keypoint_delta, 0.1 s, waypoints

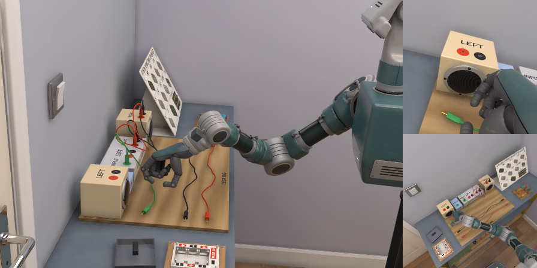R -75 690 1276, -20 92 -33, -95 -11 29, 13, tips 18 27 106, 18 67 108, 6 44 74, -9 40 66, -21 39 59. Base. Camera 776, 2 38 92, 100 -6 0

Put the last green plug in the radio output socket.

R490532501504489474506495480t500499500i500500500m500500500r500500499l500500500 B500500500
